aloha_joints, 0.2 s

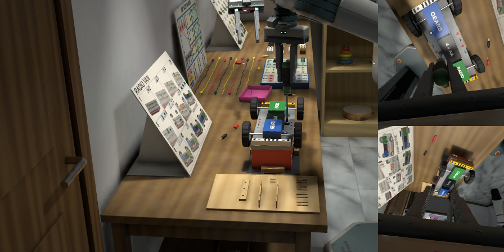R joints 96 59 -74 108 125 -76 -37, 544 -192 316, 0 66 -75, -100 0 0, 52. L joints 118 28 -98 122 114 -82 -29, 450 76 243, -1 0 -100, 87 -50 -1, 30. Torso joints 607. Base. Camera 718 1789 760, 3 -93 -36, -100 -1 -6
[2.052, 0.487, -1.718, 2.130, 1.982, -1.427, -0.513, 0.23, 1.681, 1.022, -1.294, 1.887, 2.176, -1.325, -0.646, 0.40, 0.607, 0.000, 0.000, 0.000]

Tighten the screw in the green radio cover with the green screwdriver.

[2.056, 0.488, -1.721, 2.131, 1.985, -1.421, -0.479, 0.15, 1.681, 1.023, -1.294, 1.887, 2.176, -1.324, -0.646, 0.40, 0.607, 0.000, 0.000, 0.000]
